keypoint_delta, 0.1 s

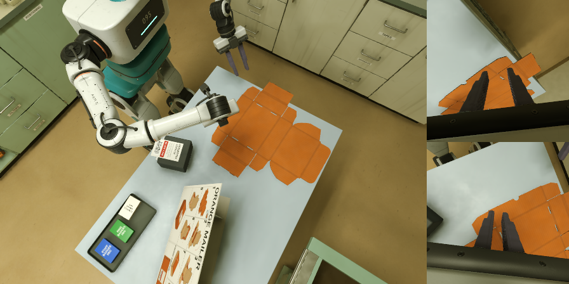R 14 829 418, 3 93 36, 92 -16 36, 17. L 112 852 664, 37 85 -37, 88 -19 44, 40. Base. Camera 955, -1 93 35, 100 1 0

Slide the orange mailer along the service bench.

R537527497540481540512487515 L502526491484467432535467474 B500500500
